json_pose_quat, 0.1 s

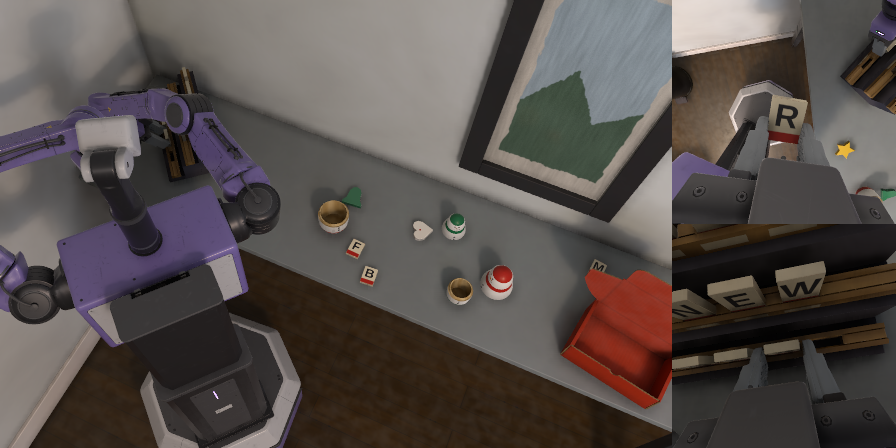R 572 -120 58, -7 -56 -82, -99 14 0, 42. L 321 40 312, 13 5 -99, 35 -94 0, 35. Base. Camera -642 -78 1595, 42 -22 -88, -42 -91 2
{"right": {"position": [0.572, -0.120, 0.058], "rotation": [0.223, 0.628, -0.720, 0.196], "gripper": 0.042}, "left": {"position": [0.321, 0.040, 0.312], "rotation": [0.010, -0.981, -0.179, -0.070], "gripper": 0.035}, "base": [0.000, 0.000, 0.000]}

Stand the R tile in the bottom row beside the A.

{"right": {"position": [0.572, -0.120, 0.057], "rotation": [0.222, 0.628, -0.720, 0.196], "gripper": 0.050}, "left": {"gripper": 0.025}}
